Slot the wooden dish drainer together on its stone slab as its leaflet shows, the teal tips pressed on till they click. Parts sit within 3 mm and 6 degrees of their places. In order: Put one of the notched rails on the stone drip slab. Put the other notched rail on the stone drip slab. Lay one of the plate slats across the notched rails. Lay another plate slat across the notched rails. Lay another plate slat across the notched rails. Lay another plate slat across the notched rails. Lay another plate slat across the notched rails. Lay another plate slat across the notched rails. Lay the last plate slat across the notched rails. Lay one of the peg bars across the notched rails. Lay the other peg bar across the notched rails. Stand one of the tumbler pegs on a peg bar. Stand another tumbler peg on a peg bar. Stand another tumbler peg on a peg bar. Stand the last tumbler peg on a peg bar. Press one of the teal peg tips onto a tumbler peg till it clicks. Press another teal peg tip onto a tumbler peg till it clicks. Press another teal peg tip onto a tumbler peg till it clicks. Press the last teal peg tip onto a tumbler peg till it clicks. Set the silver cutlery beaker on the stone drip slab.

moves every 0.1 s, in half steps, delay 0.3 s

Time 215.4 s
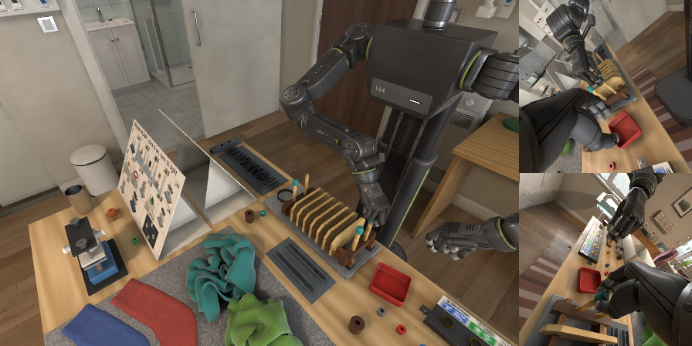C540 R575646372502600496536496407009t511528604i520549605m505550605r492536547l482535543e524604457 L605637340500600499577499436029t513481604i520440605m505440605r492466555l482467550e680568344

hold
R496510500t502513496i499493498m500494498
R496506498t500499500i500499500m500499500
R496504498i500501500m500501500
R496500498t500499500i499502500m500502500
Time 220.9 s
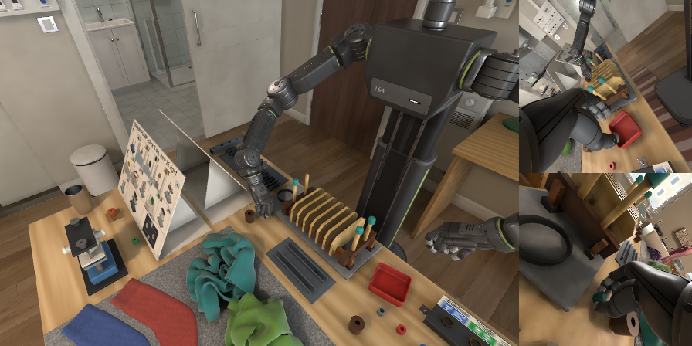C540 R500681411488599491563501423013t513526606i520552606m506551606r492533555l482533550e516608486 L605637340500600499577499436029t513481604i520440605m505440605r492466555l482467550e680568344

R492420496t501512496
R494394498i499493498m500494498r500500498l501500498
R498378498r500500498e463426576
R504372500500498498500r500500498l500500498e465422572
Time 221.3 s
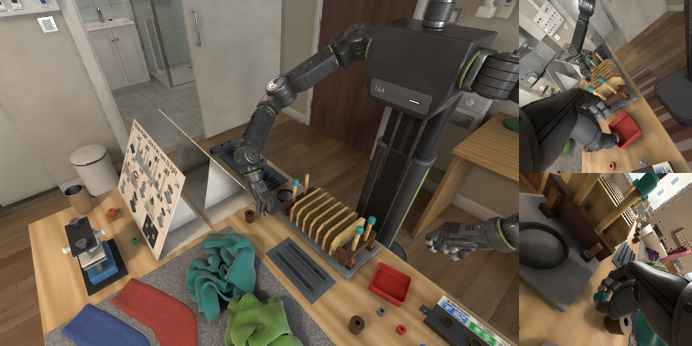C540 R500674411488599491563501423011t513528604i520553605m505551605r492533553l483533548e513605489 L605637340500600499577499436029t513481604i520440605m505440605r492466555l482467550e680568344

R524378506
R546390512500494496500i498493498m500495498r500500498l500500498
R576414521500490494500
R598438527500486492500
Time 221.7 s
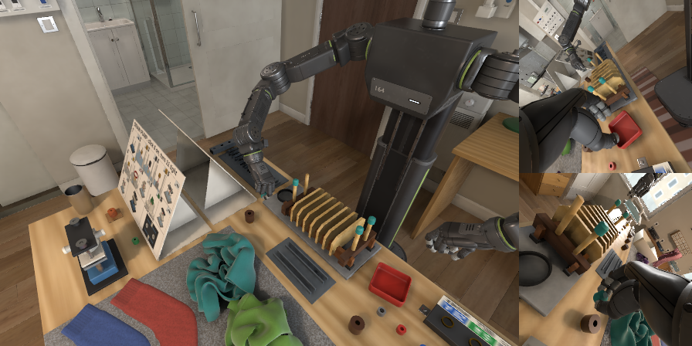C540 R501653411487599491564501423011t513528604i520553605m505551605r492533551l483533546e508594496 L605637340500600499577499436029t513481604i520440605m505440605r492466555l482467550e680568344

R614460529500484492500r499501498l500501499
R620474531500482492500e502476560
R616484529500484492500
R604492527500486492500
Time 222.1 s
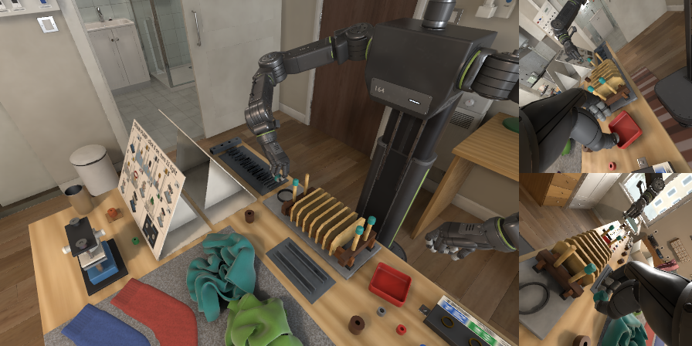C540 R517640415490599490568499427011t513528604i520553605m505551605r492533549l483533544e507589504 L605637340500600499577499436029t513481604i520440605m505440605r492466555l482467550e680568344

R572512519500490494500
R542528510r500501499l500501499
R516528502
hold
